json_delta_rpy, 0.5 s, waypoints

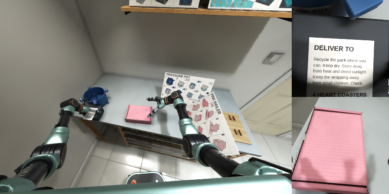R 599 -51 934, 12 79 -60, 99 -5 13, 126, tips 0 -75 146, 12 74 147, -12 74 147. L 626 433 864, 37 -14 -92, -19 -98 8, 116, tips 0 67 147, 12 -65 147, -12 -67 148. Base. Head -3 48. Camera 138 0 1579, 66 -4 -75, -5 -100 0

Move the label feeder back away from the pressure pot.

{"right": {"position": {"x": -2.7, "y": -1.1, "z": 1.5}, "rotation": {"roll": 0.0, "pitch": -0.1, "yaw": 0.0}, "thumb": {"thumb_x": 0.0, "thumb_y": -0.4, "thumb_z": -0.3}, "index": {"index_x": 0.0, "index_y": -0.1, "index_z": 0.1}, "middle": {"middle_x": 0.0, "middle_y": -0.5, "middle_z": 0.4}}, "left": {"position": {"x": -0.2, "y": 0.7, "z": 27.1}, "rotation": {"roll": 0.2, "pitch": -0.7, "yaw": 0.1}, "grip": 0.80, "thumb": {"thumb_x": 0.0, "thumb_y": -35.1, "thumb_z": 4.0}, "index": {"index_x": 0.0, "index_y": 30.0, "index_z": 3.0}, "middle": {"middle_x": 0.0, "middle_y": 26.0, "middle_z": 5.0}}, "base": {"forward": -0.1, "left": 0.0, "turn_left": 0.0}}
